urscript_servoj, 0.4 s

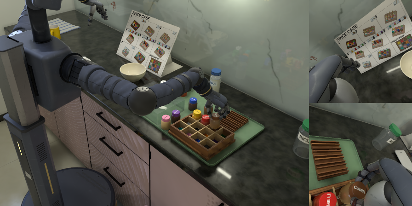R joints 58 101 -66 102 60 -65 67, 417 -637 116, -1 -1 -100, 58 -82 0, 28, tips 15 25 124, 23 68 125, 6 67 125, -10 43 56, -22 42 51. L joints 107 44 -70 116 80 -102 69, 479 149 334, 0 0 -100, -100 0 0, 96, tips 15 12 123, 21 -106 124, 4 -106 125, -13 -107 122, -28 -104 102. Torso joints 633. Base. Camera -621 -1148 960, 63 52 -57, 64 -77 0
servoj([1.0158, 1.7561, -1.1471, 1.7845, 1.0396, -1.1265, 1.1780]) # right
rq_move(180) # right
set_thumb([0.015, 0.025, 0.124]) # right
set_index([0.023, 0.068, 0.125]) # right
set_middle([0.006, 0.067, 0.125]) # right
set_ring([-0.010, 0.043, 0.056]) # right
set_little([-0.022, 0.042, 0.051]) # right
servoj([1.8702, 0.7673, -1.2179, 2.0292, 1.3931, -1.7736, 1.2001]) # left
rq_move(0) # left
set_thumb([0.015, 0.012, 0.123]) # left
set_index([0.021, -0.106, 0.124]) # left
set_middle([0.004, -0.106, 0.125]) # left
set_ring([-0.013, -0.107, 0.122]) # left
set_little([-0.028, -0.104, 0.102]) # left
set_torso([0.633])
set_base([0.000, 0.000, 0.0000])

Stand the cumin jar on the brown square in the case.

servoj([1.0041, 1.7568, -1.1694, 1.7809, 1.0349, -1.0836, 1.2010]) # right
rq_move(220) # right
set_thumb([0.015, 0.040, 0.119]) # right
set_index([0.022, 0.061, 0.123]) # right
set_middle([0.005, 0.059, 0.122]) # right
set_little([-0.021, 0.042, 0.051]) # right
set_base([0.000, 0.000, 0.0005])
